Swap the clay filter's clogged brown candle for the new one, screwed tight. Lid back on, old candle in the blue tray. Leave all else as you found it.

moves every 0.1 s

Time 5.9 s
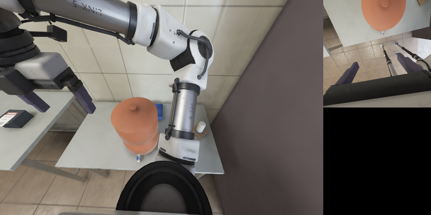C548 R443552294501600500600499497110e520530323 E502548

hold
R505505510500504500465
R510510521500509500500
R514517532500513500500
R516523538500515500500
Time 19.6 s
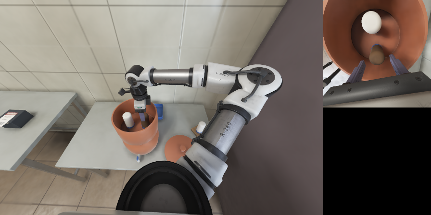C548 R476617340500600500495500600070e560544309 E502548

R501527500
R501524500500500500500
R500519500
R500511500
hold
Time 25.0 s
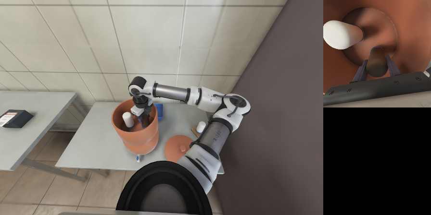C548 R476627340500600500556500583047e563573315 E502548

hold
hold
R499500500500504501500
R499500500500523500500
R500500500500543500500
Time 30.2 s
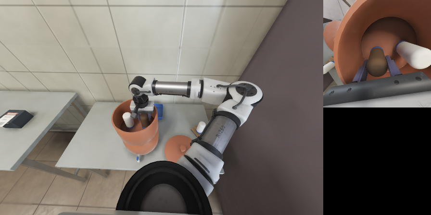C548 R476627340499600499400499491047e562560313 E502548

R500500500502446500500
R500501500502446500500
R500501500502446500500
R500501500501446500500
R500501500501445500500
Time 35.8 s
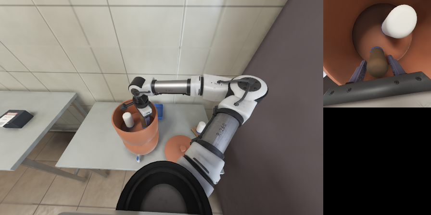C548 R476627340500600500450500587060e561553312 E502548

R500500500499551501500
R500499500499532500500
hold
R500500500500501500500
R500501500500500500460
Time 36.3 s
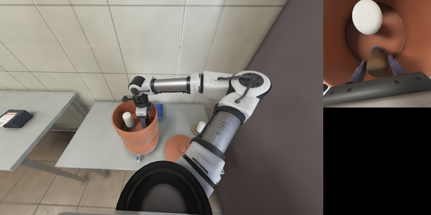C548 R476627340500600500497500600060e560550311 E502548

R500500500500500500460
R500500500500500500460
hold
hold
R500500500500500500460
R500500500500496500490
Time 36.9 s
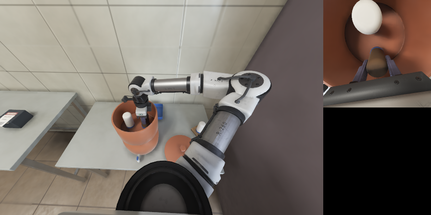C548 R476627340500600500497500600048e560550312 E502548

R500500500500477500490
R500500500501457500490
R500500500501448500500
R500500500501446500500e504515502
R500500500501446500500
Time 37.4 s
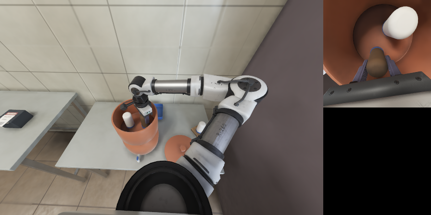C548 R476627340499600499431500573047e561555312 E502548

R500500500501446500500
R500500500501446500500
R500500500501445500500
R500500500501445500500
R500500500501446500500
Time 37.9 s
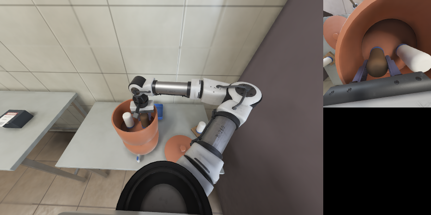C548 R476627340500600499402499480047e562560313 E502548

R500500500502446500500
R500500500502446500500e503511500
R500501500501446500500
R500501500501445500500
R500501500501445501500
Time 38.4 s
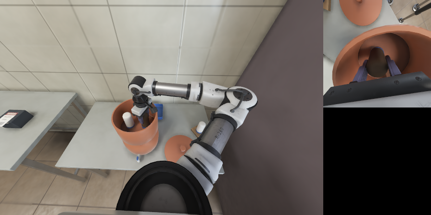C548 R476627340500600499455499411047e562565314 E502548

R500501500501446501500
R500501500501446501500
R500501500501446501500
R500501500501445501500
R500501500501445501500
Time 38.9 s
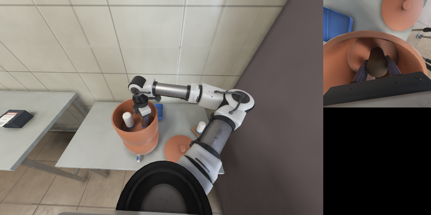C548 R476627340500600499560499420047e562568315 E502548

R500501500501446501500e503512499
R500501500501446501500
R500501500501446501500
R500501500501446501500
R500501500501446501500
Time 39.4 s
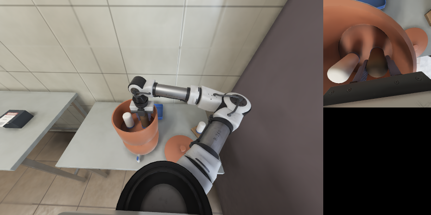C548 R476627340500600499600500508047e563572315 E502548

R500501500501445501500
R500501500500445501500
R500501500500449501500
R500501500500468501500
hold
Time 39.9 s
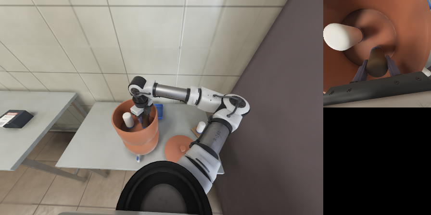C548 R476627341500600500560500580047e563574315 E502548

hold
hold
R500501500500500501513
hold
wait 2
R500501500
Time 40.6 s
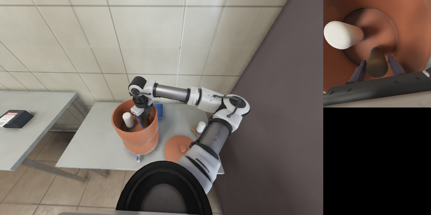C548 R476627340500600500556500583060e563574315 E502548

hold
R500500500500512500500e500502500
R500500500500534500500
R500500500500549500500
R500500500500554500500
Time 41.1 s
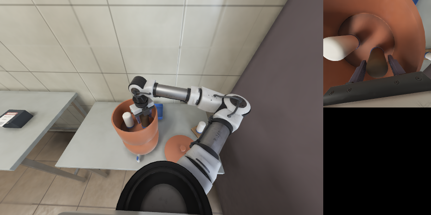C548 R476627340500600500585500552060e563573315 E502548

R500500500500554501500
R500500500500554501500e501498499
R500500500499554501500
R500500500499554501500
R500500500500555500500
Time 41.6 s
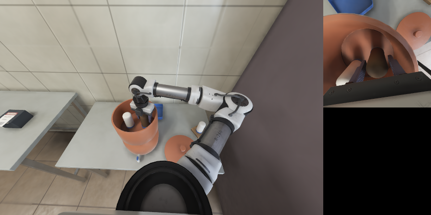C548 R476627340499600500590501456060e563571314 E502548

R500500500500555500500
R500500500500554500500
R500500500499554501500
R499500500500554501500e501496499
R500500500500554500500
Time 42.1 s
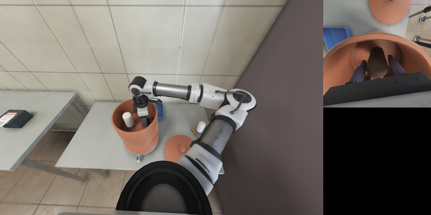C548 R476627340499600500510500401060e563567314 E502548

R500500500500554500500
R500500500500555501500
R500500500499555501500
R500499500499554501500e500494499
R500500500500554500500
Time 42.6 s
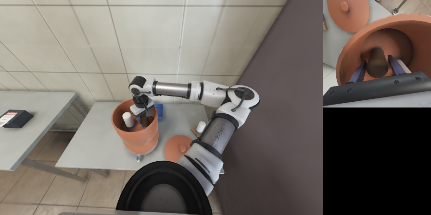C548 R476627340499600500421499438060e563563313 E502548

R500500500500554500500
R500500500500554500500
R500500500500554500500
R500500500499554501500
R500500500499554501500e500493498
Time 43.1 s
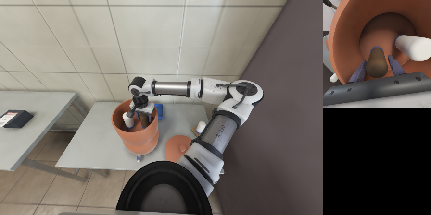C548 R476627340499600500406500533060e562558313 E502548

R500500500500555500500
R500500500500554500500
R500499500500554500500
R500500500499554501500
R500500500500542501500e499493498
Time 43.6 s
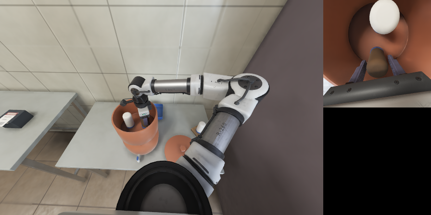C548 R476627340499600500478500598060e560551312 E502548

R500500500500521500500
hold
hold
R500500500500500500460
R500500500500500500460
R500500500500500500460
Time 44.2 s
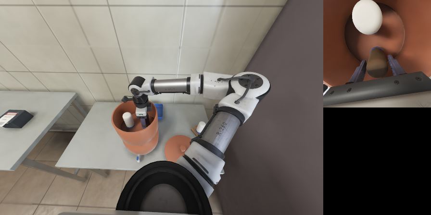C548 R476627340500600500497500600058e560551312 E502548

hold
R500500500500500500460
R500500500500500500490
R500500500500488500490
R500500500500466500490
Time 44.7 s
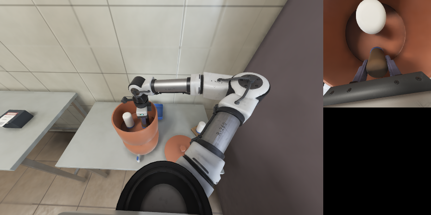C548 R476627340500600500483500599048e560551312 E502548

R500500500500451500500
R500500500500447500500
R500500500501446500500
R500500500501445499500e503513502
R500500500501445499500
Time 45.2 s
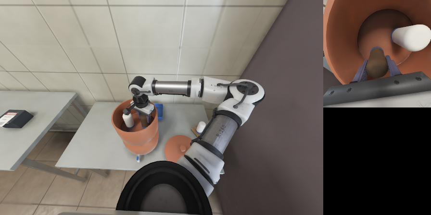C548 R476627340499600499408500540048e562557313 E502548

R500500500501446500500
R500500500501446500500
R500501500501446500500
R500501500502446500500
R500501500502445500500
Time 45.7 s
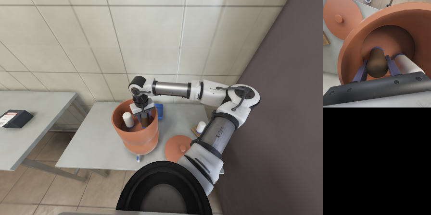C548 R476627340499600499417499444048e562562313 E502548

R500501500501445500500e502512501
R500501500501446500500
R500501500501446500500
R500501500502446500500
R500501500502445500500
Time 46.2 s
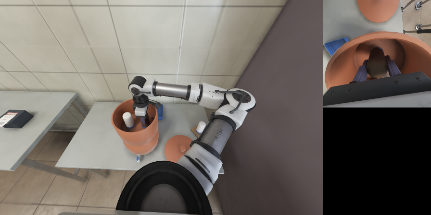C548 R476627340500600499503499400047e563567314 E502548

R500501500501445500500
R500501500501446501500
R500501500501446501500
R500501500501446501500
R500501500501446501500e502509499
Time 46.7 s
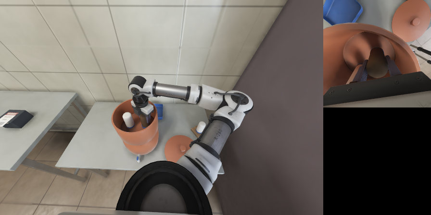C548 R476627340500600499581499441047e563570315 E502548

R500501500501445501500
R500501500501445501500
R500501500501446501500
R500501500501446501500
R500501500501446501500
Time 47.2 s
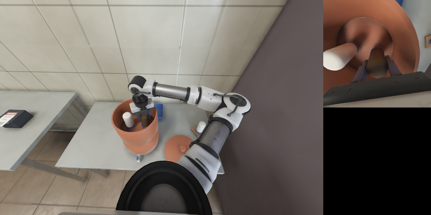C548 R476627341501600499589500546047e562572315 E502548

R500501500501446501500
R500501500501457501500e501508499
R500502500500479501500
hold
hold
R500502500500500501513
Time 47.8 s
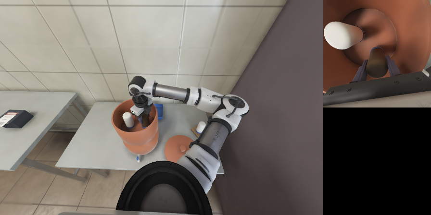C548 R476627341500600500557500582047e562575315 E502548

hold
hold
hold
hold
hold
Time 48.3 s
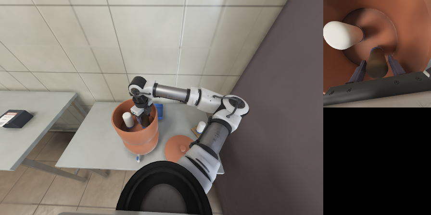C548 R476627340500600499556501583060e562575315 E502548

R500499499500504501500
R500499500500523501500
R500500500500543500500
R500500500500552500500
R500500500500554500500
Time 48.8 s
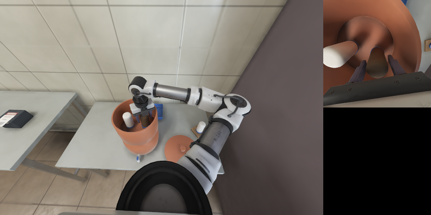C548 R476627340499600500594500534060e563573315 E502548

R500500500500554500500
R500500500499554501500e501498499
R500500500499554501500
R500500500500555500500
R500500500500555500500
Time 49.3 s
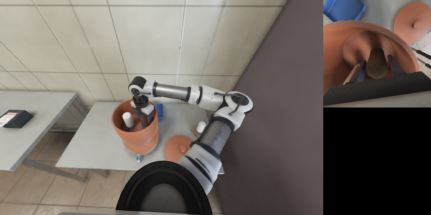C548 R476627340500600500579500438060e563570314 E502548

R500500500500554501500
R500500500500554501500e500496499
R500500500499554500500
R500500500499554500500
R500500500500554500500
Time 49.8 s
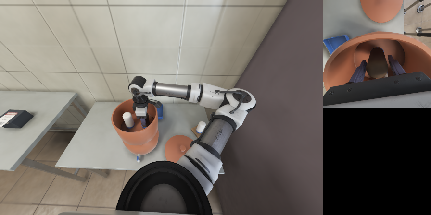C548 R476627340500600500490499400060e563567314 E502548

R500500500500554501500e499495499
R500500500500554501500
R500500500500555500500
R500500500500555500500
R500500500500554500500
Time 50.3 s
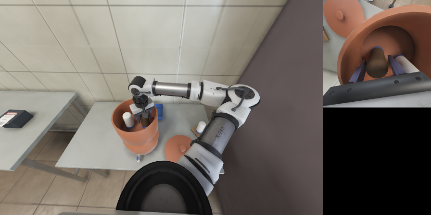C548 R476627340500600500410500456060e562562313 E502548

R500500500500554501500e499494499
R500500500500554501500
R500500500499554501500
R500500500499554500500
R500500500500554500500
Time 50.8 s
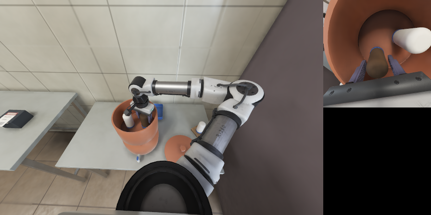C548 R476627340499600500410500543060e562558313 E502548

R500500500500554500500
R500500500499555501500e499491498
R500500500499555501500
R500499500500551500500
R500498500500532500500
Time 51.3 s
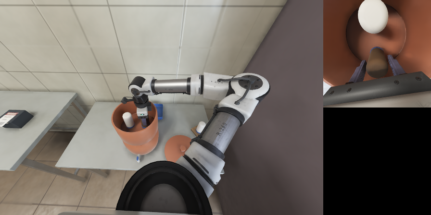C548 R476627340500600500487500599060e561551312 E502548

R500497500
hold
R500499500
hold
R500500500500500499460
